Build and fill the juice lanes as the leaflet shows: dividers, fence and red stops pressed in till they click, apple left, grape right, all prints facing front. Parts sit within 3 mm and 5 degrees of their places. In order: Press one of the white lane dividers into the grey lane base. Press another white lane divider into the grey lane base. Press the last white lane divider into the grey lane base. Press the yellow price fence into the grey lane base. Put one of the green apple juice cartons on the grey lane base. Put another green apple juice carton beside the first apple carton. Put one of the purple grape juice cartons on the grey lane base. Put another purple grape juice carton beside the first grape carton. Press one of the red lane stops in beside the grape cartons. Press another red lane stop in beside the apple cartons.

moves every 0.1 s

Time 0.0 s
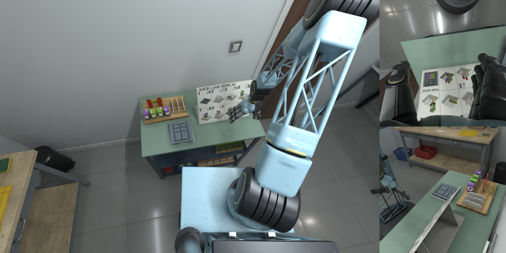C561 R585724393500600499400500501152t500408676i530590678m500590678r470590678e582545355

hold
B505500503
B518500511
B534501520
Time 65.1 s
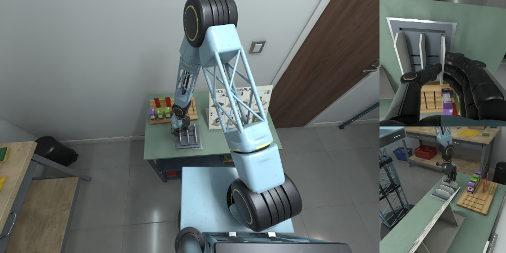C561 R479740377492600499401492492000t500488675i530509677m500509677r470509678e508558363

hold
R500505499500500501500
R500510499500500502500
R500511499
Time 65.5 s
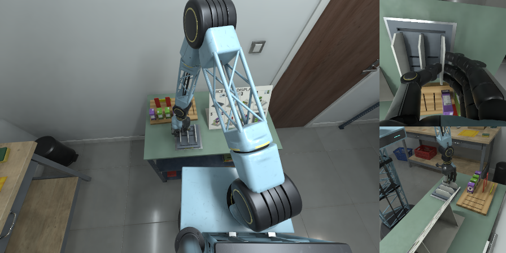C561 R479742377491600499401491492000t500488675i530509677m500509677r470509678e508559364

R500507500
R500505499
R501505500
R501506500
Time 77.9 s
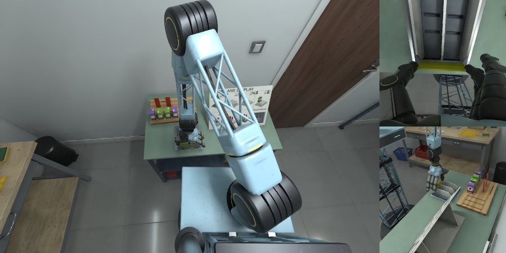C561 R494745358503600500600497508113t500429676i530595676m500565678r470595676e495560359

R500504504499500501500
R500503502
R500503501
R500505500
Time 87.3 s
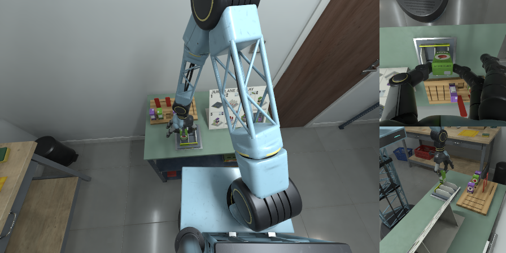C561 R486720365499600499400499500040t500466675i530595676m500530677r470600675e513539351

R501499500
hold
hold
R501500500
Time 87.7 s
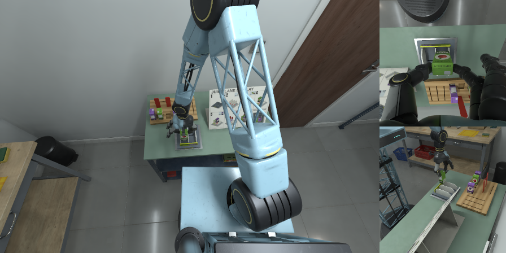C561 R486720365500600499400500500040t500466675i530595676m500530677r470600675e513539351

R502500500500499500500
R502501500
R501502500
R500504500
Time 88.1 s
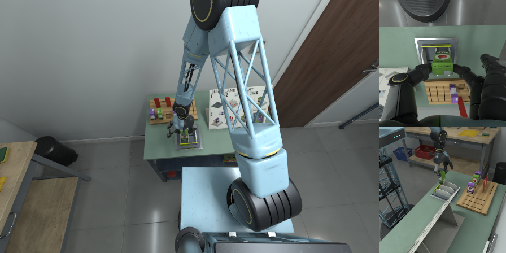C561 R487721365500600499400500500040t500466675i530595676m500530677r470600675e513539352

R500505499
R500507499
R500507500
R500505500
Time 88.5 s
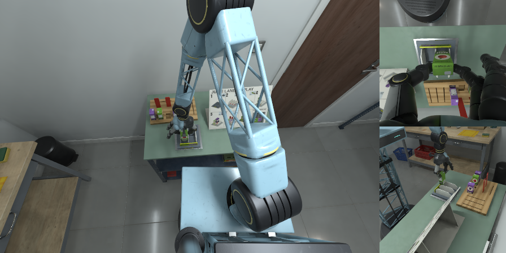C561 R487723365500600499400500499040t500468675i530595676m500531677r470600675e511541352

hold
hold
hold
R502497500
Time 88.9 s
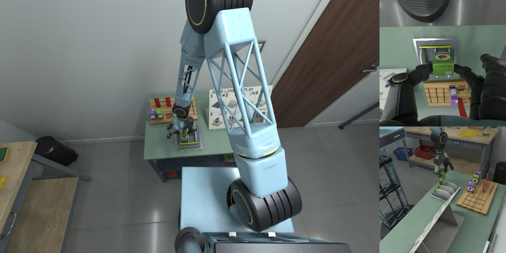C561 R486723365500600499400500499040t500468674i530595676m500532677r470600675e510541352

R502492500
R502491501t500511498i500499500m500478494
R501492500
hold
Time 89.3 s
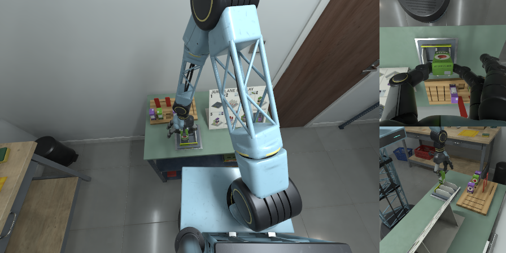C561 R487720365500600499400500499040t500466676i530594676m500530677r470600675e513539351

hold
Rt500514496m500481494
R500499500
hold
R500500500500500501500
hold
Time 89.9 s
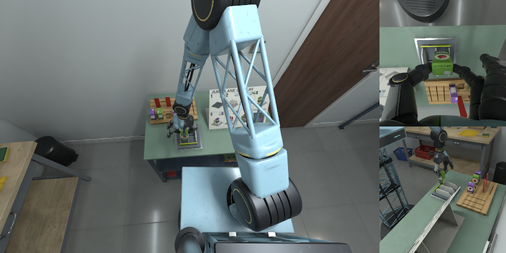C561 R487720365499600499400499499040t500466676i530594676m500530677r470600675e514539351

R500501500500500502500
R499502500
R500504500
R500505500
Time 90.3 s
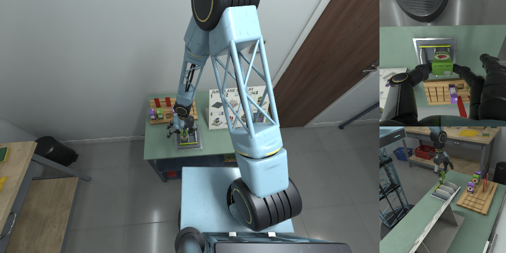C561 R487721365498600499400498500040t500466676i530594676m500530677r470600675e513539352

R500506500
R500507500
R500505500
R500502500
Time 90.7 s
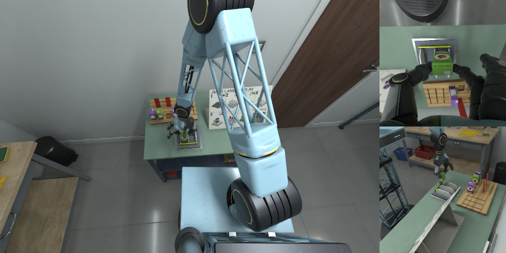C561 R487724365498600499400498500040t500466676i530594676m500530677r470600675e511542353

hold
hold
R501507500
R501514499499499500500
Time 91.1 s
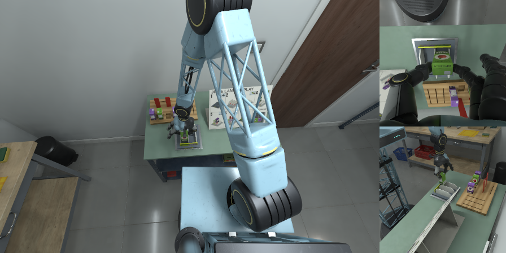C561 R487726365498600499400498499040t500466676i530594676m500530677r470600675e510542354

R500518498
R500517497
R500514496
R500511495
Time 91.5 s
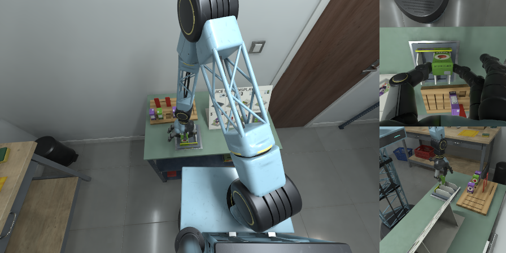C561 R487732364498600498400498499040t500466676i530594676m500530677r470600675e505548356

R501508497
R501506498
R500503500
hold
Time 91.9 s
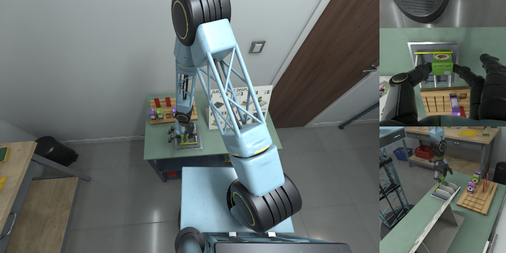C561 R487735363498600498400498499040t500466676i530594676m500530677r470600675e501551356

hold
hold
R500501499t500507499m500490498
Rt500501500m500499500
R500500500t500499500m500501500
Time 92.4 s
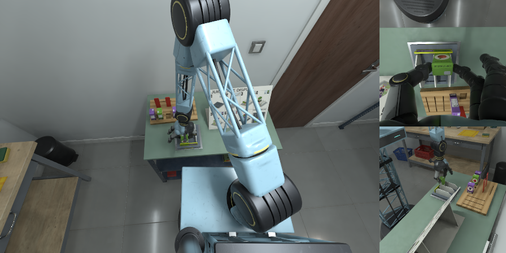C561 R487735363498600498400498499041t500466676i530594676m500530678r470600675e501551356

R500500500
Rt500499500m500501500
Rt500499500i500502499m500501500r500502499
Rt500495500i500504498m500505500r500503498
Rt500492500i500517491m500507500r500513492
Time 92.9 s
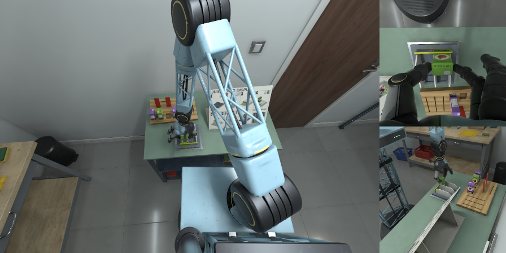C561 R487735363498600498400498499048t500462676i530596675m500534678r470602673e501551356

Rt500493500i500520489r500518488
R501499500t500497500i500517490r500518487
R501495500i500515489
R501487500i500511492r500507494
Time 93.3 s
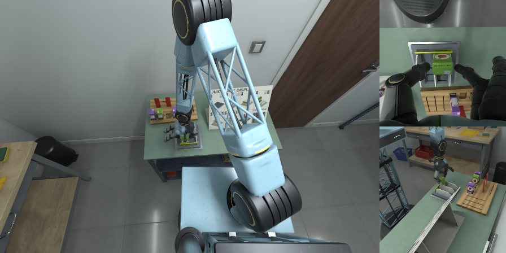C561 R487734363498600498400498499058t500458676i530618662m500539678r470620661e502550356

R498481502500499500500r500505496
R495481506500496500500i500504497
R486484516500489500500i500501499
R475487528500479500500
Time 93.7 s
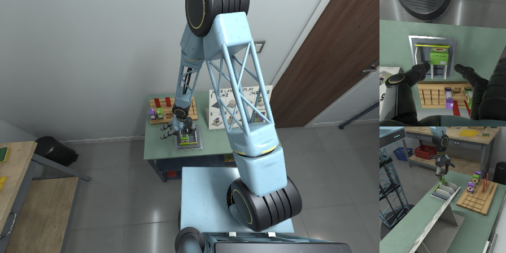C561 R483726368498600498401498488058t500458676i530624658m500539678r470625657e510545356

R467488538500470500500
R464490542501464500500i500503497
R464493541501460500500
R464497539501459500500
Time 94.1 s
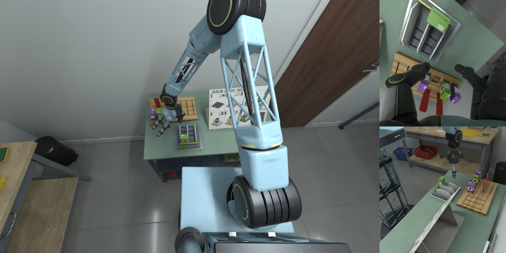C561 R468723384500600498420499440058t500458676i530622659m500539678r470625657e524553365

R466499539501459500500
R467501539501459500500
R467502539502459501500
R466505539502460501500
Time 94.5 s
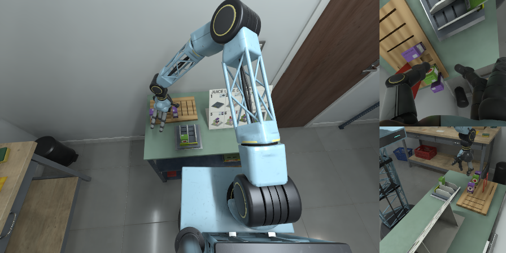C561 R456723398501600498460499408058t500458676i530623659m500539678r470625657e529567374

R467507540502463501500
R468510537501469500500e493542514
R474511531501477500500
R482512521502485501500
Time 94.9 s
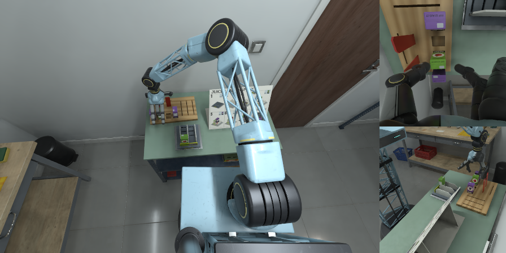C561 R443727414501600499506499400058t500458676i530623659m500539678r470625657e527584379

R490509511502492501500
R496505503
hold
R500500500
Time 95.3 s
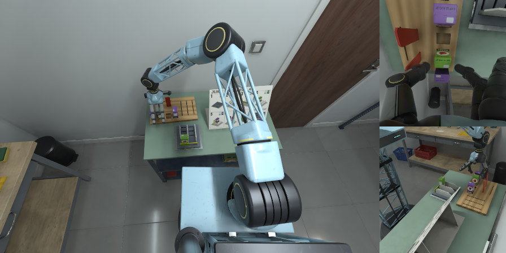C561 R442729416500600500511500401058t500458676i530623659m500539678r470625657e525587380

hold
R501501500500499500500
R501506500
R501513500
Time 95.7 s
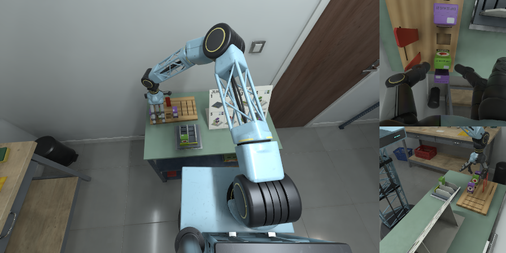C561 R442731416500600500512500401058t500458676i530623659m500539678r470625657e525588381

R500516500
R500515500
R500513499
R501511500
